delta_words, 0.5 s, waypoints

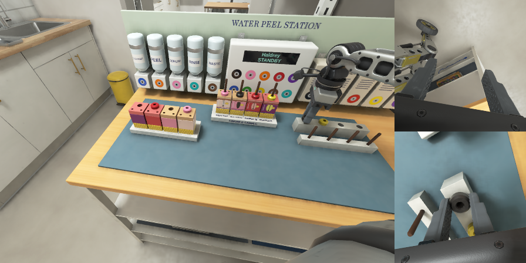R 392 373 449, 0 100 0, 39 0 92, 26. L -449 188 -74, 0 100 0, -63 0 78, 64. Base. Head -20 45. Camera 443, 0 71 71, 100 0 0

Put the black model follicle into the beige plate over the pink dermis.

R left 41 up 101 near 1 tipaway 0 close 10 L near 1 tipaway 0 E501500
